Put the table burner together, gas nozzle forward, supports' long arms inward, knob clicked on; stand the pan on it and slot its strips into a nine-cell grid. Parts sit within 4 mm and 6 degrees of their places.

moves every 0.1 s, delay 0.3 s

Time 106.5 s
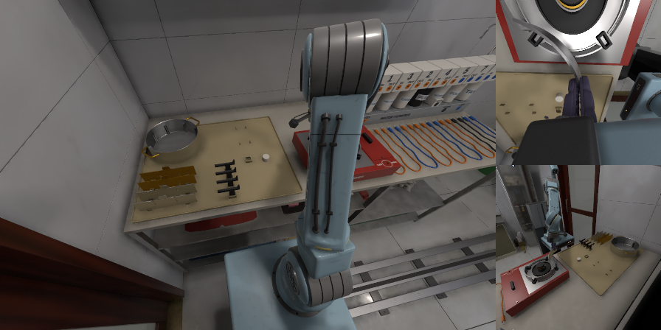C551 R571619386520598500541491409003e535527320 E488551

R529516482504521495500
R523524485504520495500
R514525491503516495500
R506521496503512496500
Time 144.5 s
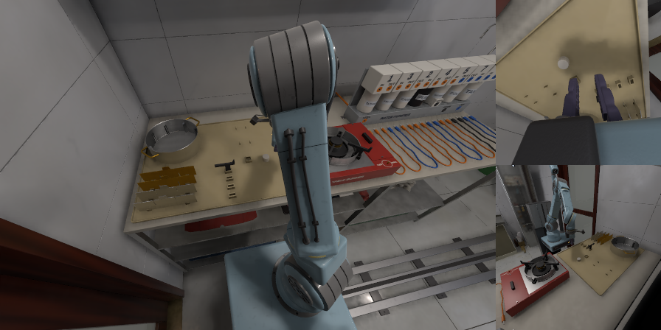C551 R528624380501600500490500401023e515527313 E488551

R446508497500491500500
R448514498500491500500
R451522498500491500500
R462527498500492501500
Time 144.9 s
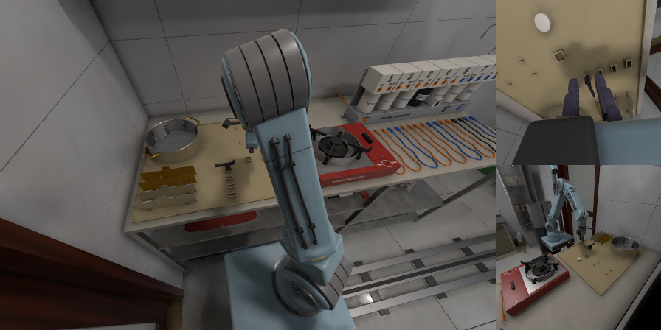C551 R504626379501600500502500400023e507529310 E488551

R476529499500494501500
R489524500500496500500
R497515500
R500506499
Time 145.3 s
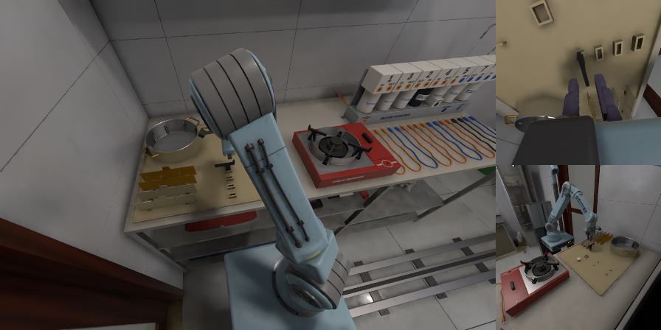C551 R483634378501600500516500401023e496535312 E488551

R501502500
hold
hold
hold
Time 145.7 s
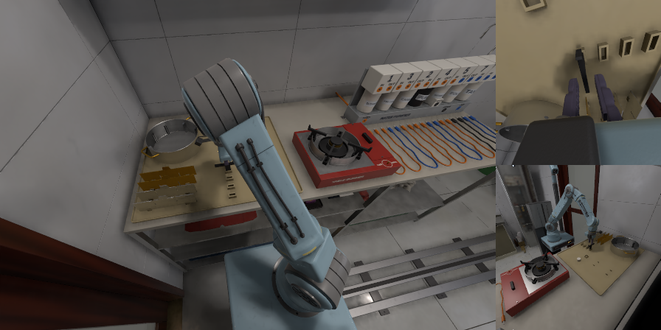C551 R480642378501600500519500402023e493539315 E488551

hold
R501508500
R501516500
R501518499500499500500
R501514498
R501509498
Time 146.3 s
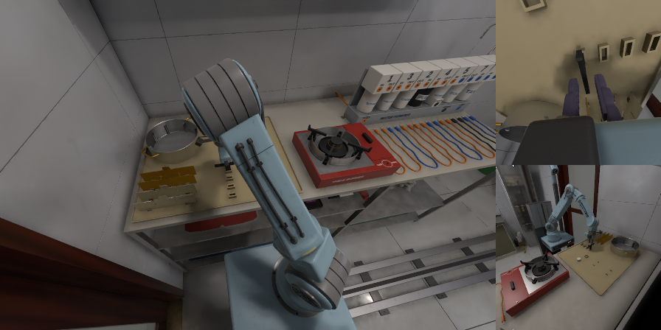C551 R481643378501600500519500402023e492539316 E488551

R500506499
hold
hold
R500500499500500500477
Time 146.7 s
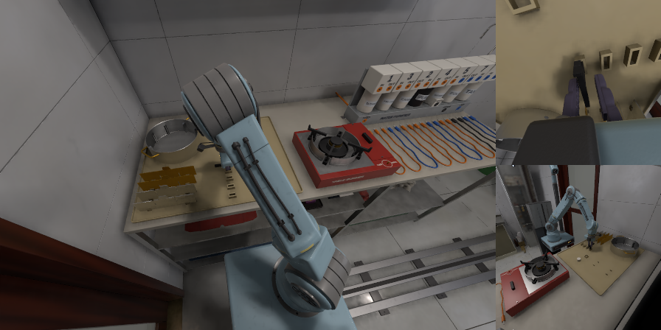C551 R481649377501600500520500402023e491542318 E488551

hold
hold
hold
hold
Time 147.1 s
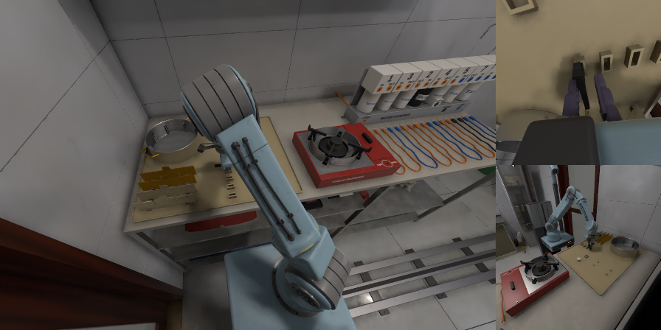C551 R481650377501600500520500402019e491542319 E488551

hold
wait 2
R500488500
R500477500
R501471500501499500500
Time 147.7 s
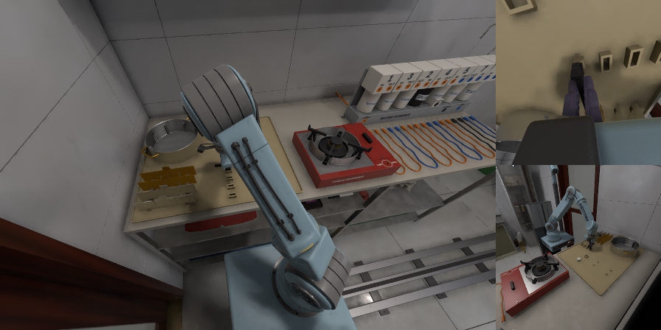C551 R481650377501600500520500402007e491542319 E488551

R503468502500497500500
R509460503500494500500
R517454505500493500500
R527456508500492500500
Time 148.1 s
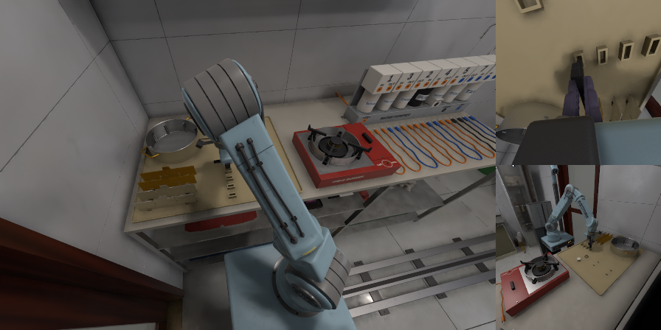C551 R481642377501600501521501402007e493538315 E488551

R535462511500492500500
R542471513500492500500
R547479515500492500500
R550487516500492500500
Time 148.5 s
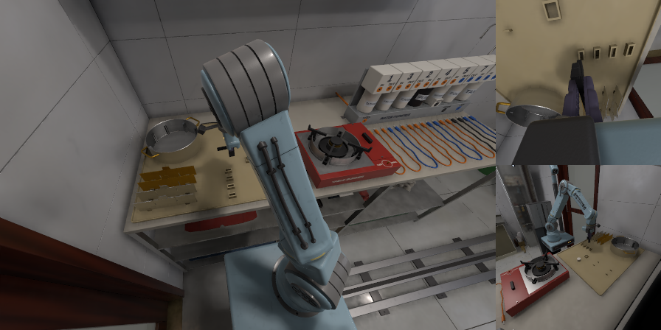C551 R488624379501600501530501405007e503530310 E488551

R551492516500493500500
R551496516500493500500
R552499517500492500500
R552500516500492500500
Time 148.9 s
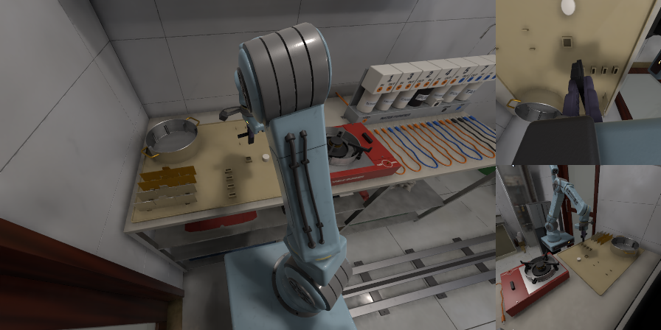C551 R508614385500600501542501409007e514527311 E488551

R552499516500492500500
R552500516500492499500
R552500517500492499500
R552500517501492500500
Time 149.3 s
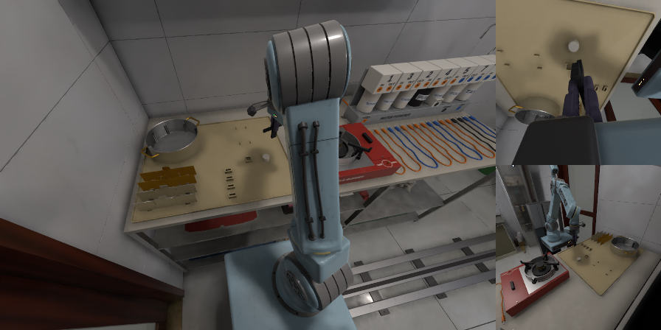C551 R531613392500600500552500415007e522528317 E488551

R552500516501493500500
R552499516500493500500
R552499517500492500500
R552501517500492500500
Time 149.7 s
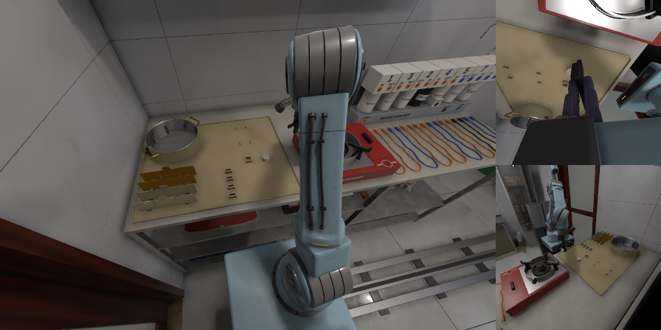C551 R554613399501600500562500422007e531531326 E488551

R553502516500492500500e526519523
R552504516501492500500
R550507516501492499500
R550512515500492499500
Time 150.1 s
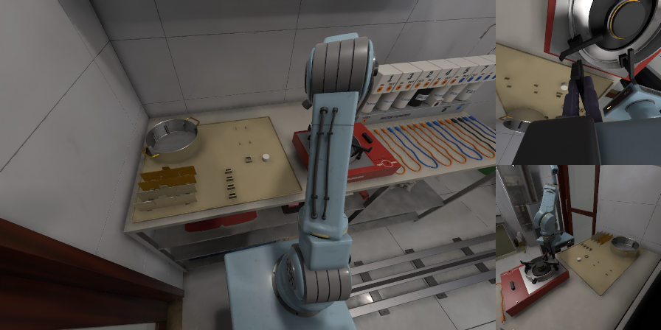C551 R577613406500600500571500430007e543537335 E488551

R546518515500493500500
R534523511500494500500
R520524506501495500500
R507518503
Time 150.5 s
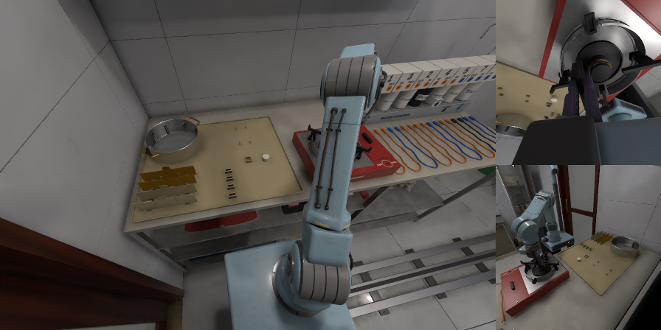C551 R600616412501600500579499439007e556547345 E488551

R502510501
R499504500
hold
hold
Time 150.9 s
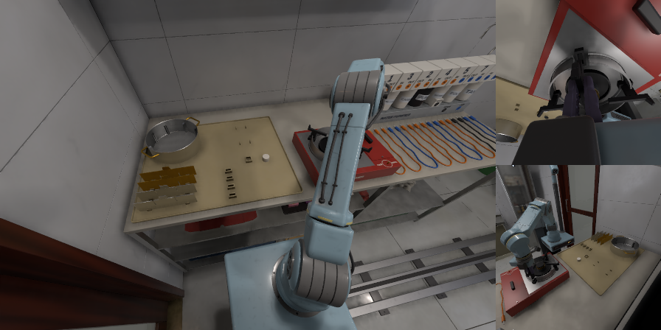C551 R610626415500600501583500445007e564555349 E488551

hold
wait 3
R501503500500499500500
R501506499
R501507499
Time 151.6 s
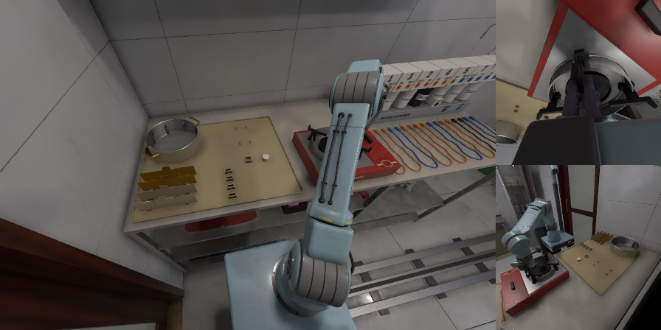C551 R610627415500600501583500445007e564556350 E488551

R500505500
R500507500
R500509500
R500509500
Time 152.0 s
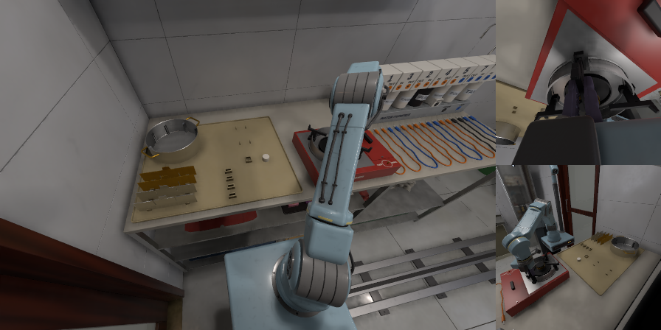C551 R610629415500600501584500445007e565556350 E488551

R500508500
hold
hold
hold
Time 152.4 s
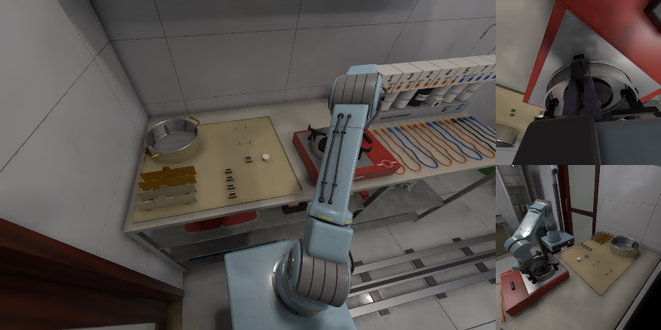C551 R610633415500600501584500445007e565557351 E488551

R500500500500500500510
hold
hold
hold
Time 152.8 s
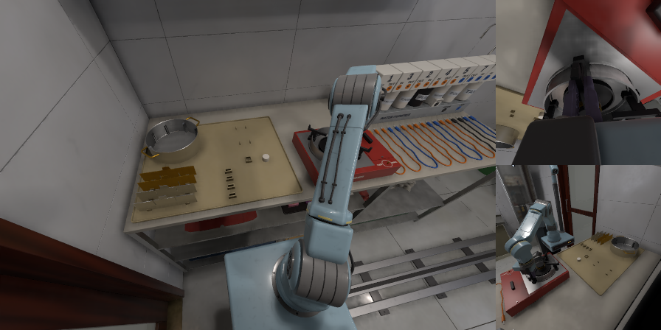C551 R610634415500600501584500445008e565558351 E488551

R499499500
R498497502
R497492502
R498484501
R494480499500500500530
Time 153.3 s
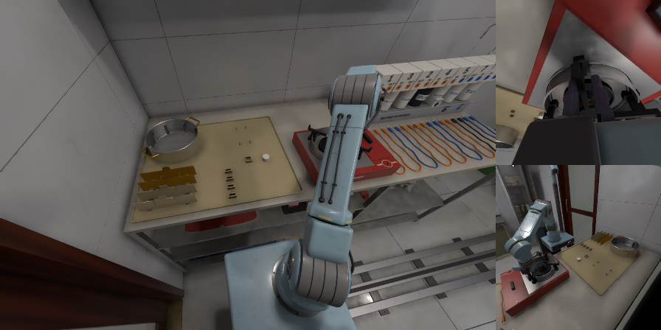C551 R610634415500600501584500445018e565557351 E488551

R487483497
R473487494
R459490491
R450493488
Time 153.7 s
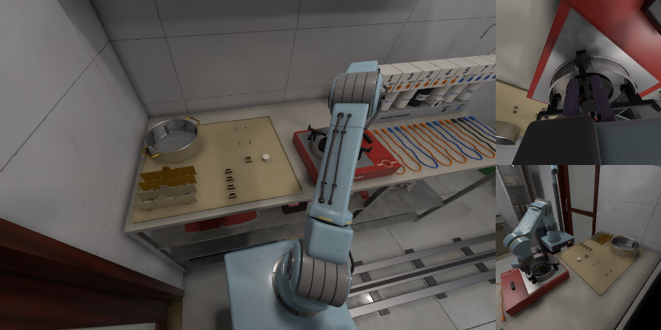C551 R609628416501600501584500445018e564555350 E488551

R447496488
R448497488
R447499488
R447499488
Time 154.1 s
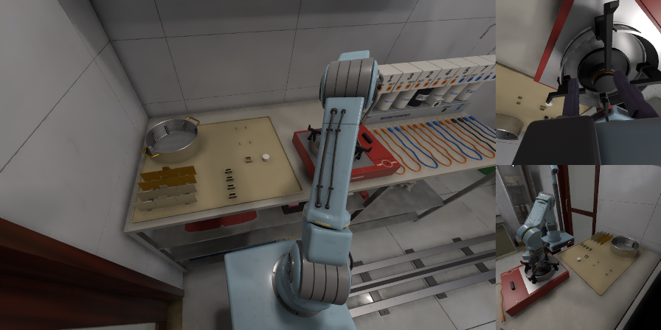C551 R592623412501600501584500445048e553546344 E488551

R448500488
R448501488
R447502488
R447505488
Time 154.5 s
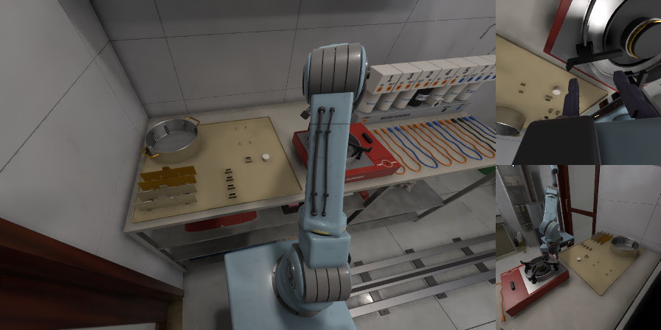C551 R569622407501600501584500445048e540539337 E488551

R449510489
R451517489e474501495
R454524490
R460532491
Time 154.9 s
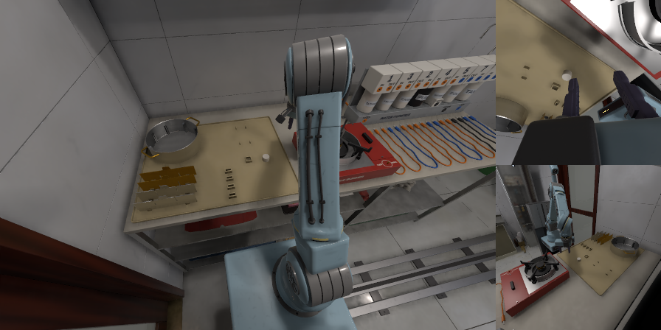C551 R546623402501600501584500445048e530535331 E488551

R469541493
R479543495
R490537498
R496527499
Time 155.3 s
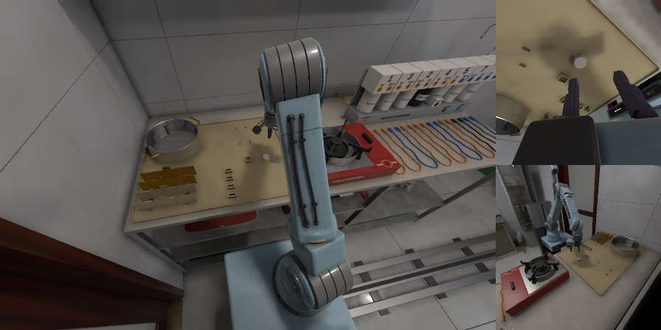C551 R526634398500600501584500445048e519536330 E488551

R499516500
R500506500
R500502500
hold
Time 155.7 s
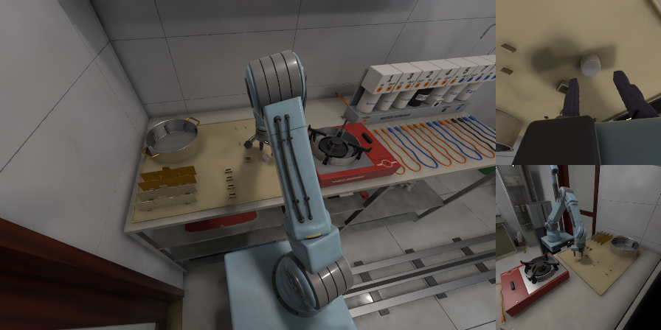C551 R520650397500600501584500445048e515543336 E488551

hold
hold
hold
R501507499500501500500
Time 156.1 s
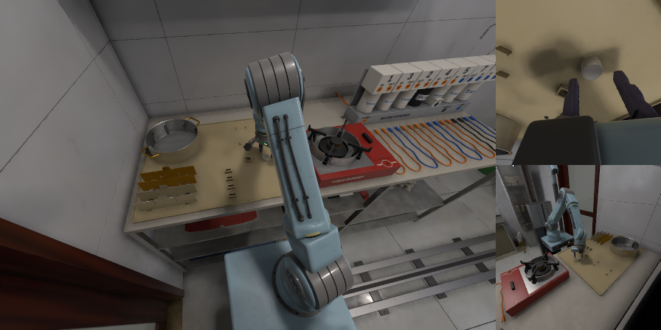C551 R520652397500600501584500445048e514544337 E488551

R502515499
R502517499
R502514499
R502509499
R501506499
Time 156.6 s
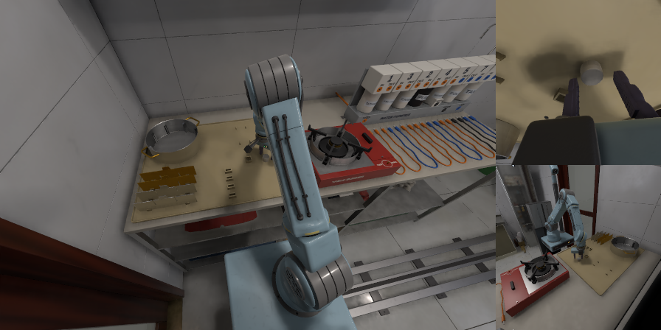C551 R520656397500600501583500445048e514545339 E488551

hold
hold
R500500500500500500460
R500500500500500500460
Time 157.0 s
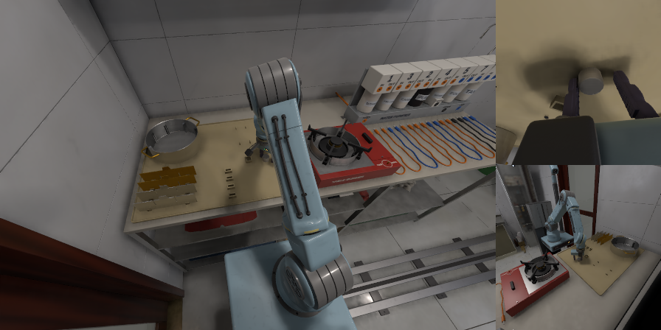C551 R521659396500600501583500445048e515547341 E488551

R500500500500500500460
R500500500500500500466
hold
hold
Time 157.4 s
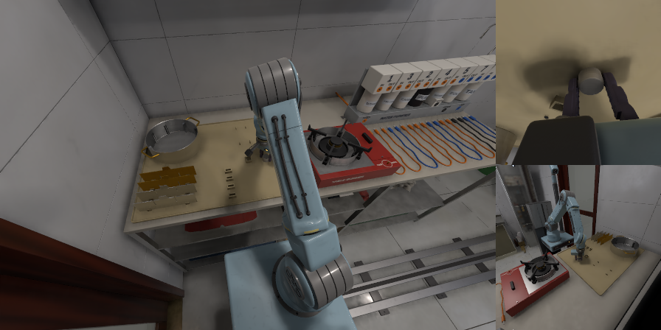C551 R521659396500600501583500445033e515547341 E488551

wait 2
R500495500
R501489500
R501479500
R502471500
R506460499
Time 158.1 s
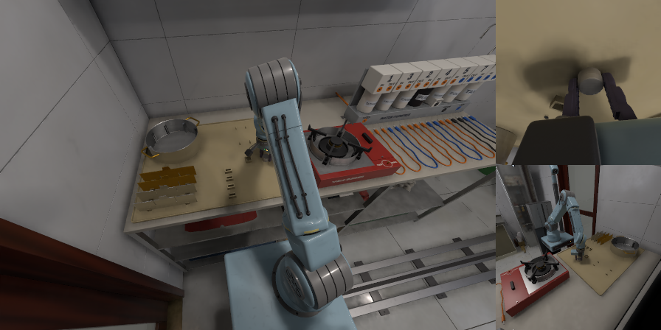C551 R521659396500600501583500445033e515547341 E488551

R512453498
R521452497
R530456495
R538464494
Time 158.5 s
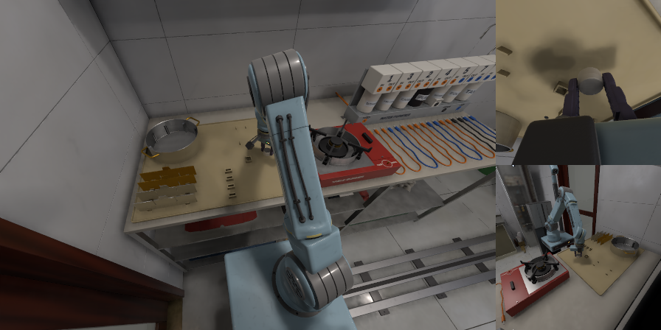C551 R522646396500600501583500445033e516540334 E488551

R544471493
R548480492
R551487492
R552493491
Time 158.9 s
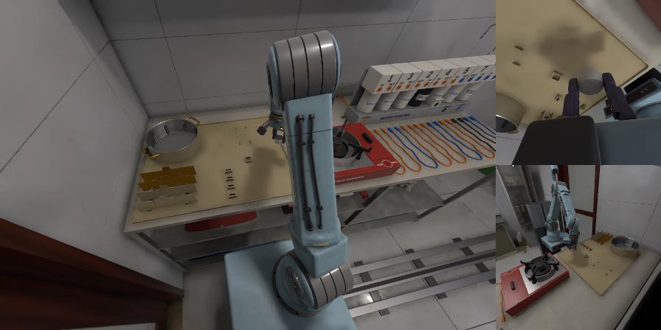C551 R535627394500600501583500445033e524532325 E488551

R553497491
R553499491
R553500492
R553500492
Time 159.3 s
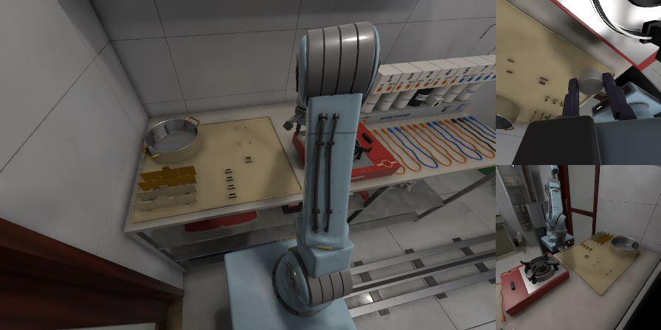C551 R556621390500600501583500445033e534529322 E488551

R553500492
R554500492
R554500491
R552500491
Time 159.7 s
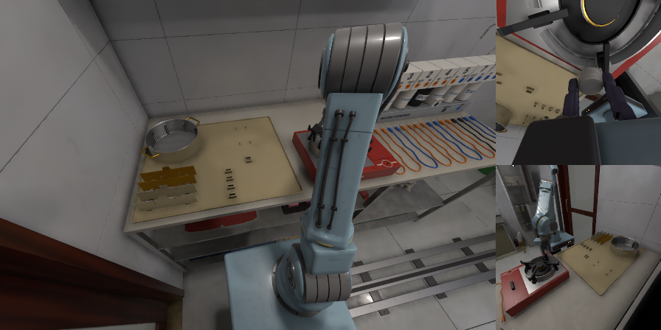C551 R580620386500600501583500445033e544529323 E488551

R553500491
R554500492
R553500492
R553501492
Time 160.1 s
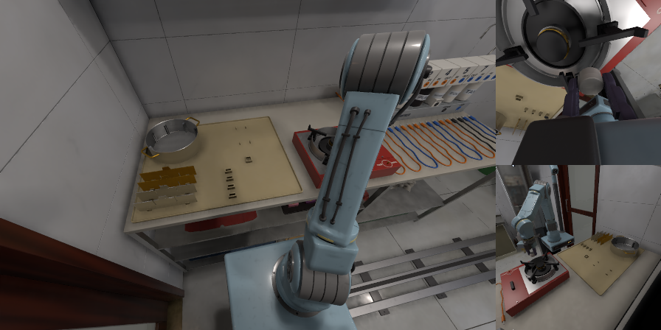C551 R603620382500600501583500445033e555532326 E488551

R552504492
R547516492
R539528493500499499500e526522513
R525533496
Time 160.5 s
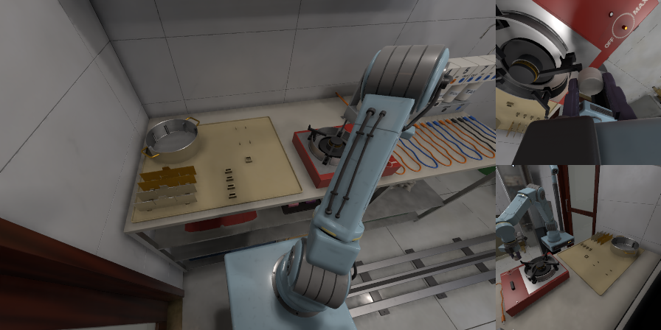C551 R626620378500600500583500445033e568537329 E488551

R511531499
R503521500
R501510500
R499504500
